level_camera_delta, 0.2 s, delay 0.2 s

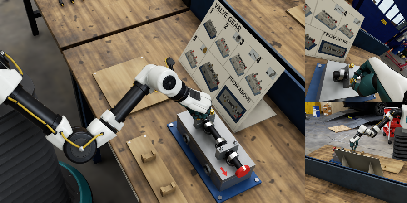R 154 1058 832, 9 100 0, 100 -9 -2, 0, tips 12 36 124, 16 57 125, 6 44 67, -10 40 59, -21 40 53. Base. Camera 1197, 0 76 64, 100 0 0

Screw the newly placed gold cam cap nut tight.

R500499500499532500501t508528488i505474487m500500497r499502497l500501498 B500500500
